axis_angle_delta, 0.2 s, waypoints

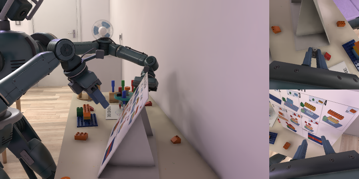R 485 -131 226, 36 45 -82, 78 -62 0, 45. L 508 263 116, -9 -63 -77, -99 14 -1, 15. Base. Camera 820 -894 473, -27 93 -24, 96 28 2

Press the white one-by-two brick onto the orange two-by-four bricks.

right position: 0.0 0.0 0.0
left position: -5.4 -0.1 1.3; rotation: 0.06 0.00 -1.00 12.0; gripper: 0.0
